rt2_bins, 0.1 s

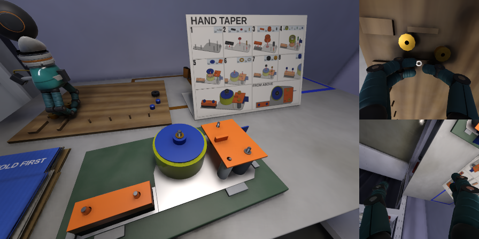R 343 -250 275, 32 -12 -94, 35 94 0, 126, tips 0 -75 146, 12 74 147, -12 74 147. L 308 514 16, -1 -1 -100, 78 62 -1, 10, tips 0 14 129, 12 -13 130, -12 -13 130. Base. Head 28 40. Camera 183 40 254, 68 36 -64, 47 -88 0

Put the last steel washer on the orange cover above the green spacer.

0 128 128 128 128 128 128 0 128 128 128 128 128 128 128 128 128 128 128 128 128 128 128 254 128 128 128 128 128 128 128 128 128 128 128 128 128 128
